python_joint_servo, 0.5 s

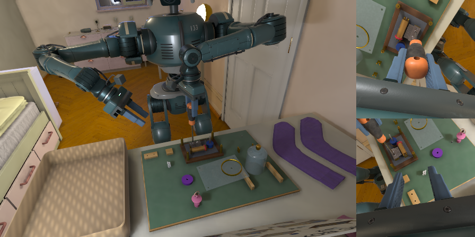R joints 88 80 -93 120 -62 49 -46, 411 -214 231, 22 69 -69, 95 -31 0, 41. L joints 100 11 -99 102 -81 81 13, 373 -30 201, 0 0 -100, -98 -22 0, 30. Torso joints 406. Base. Camera 993 -201 590, -82 15 -55, 23 97 -7
right.servo_j([1.540, 1.402, -1.628, 2.088, -1.076, 0.857, -0.796])
right.gripper.move(0.041)
left.servo_j([1.748, 0.183, -1.727, 1.778, -1.421, 1.419, 0.222])
left.gripper.move(0.030)
torso.move(0.406)
base.move(0.000, 0.000, 0.000)

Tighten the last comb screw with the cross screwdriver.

right.servo_j([1.538, 1.401, -1.629, 2.087, -1.076, 0.856, -0.798])
left.servo_j([1.706, 0.183, -1.697, 1.771, -1.459, 1.453, -0.852])
left.gripper.move(0.000)
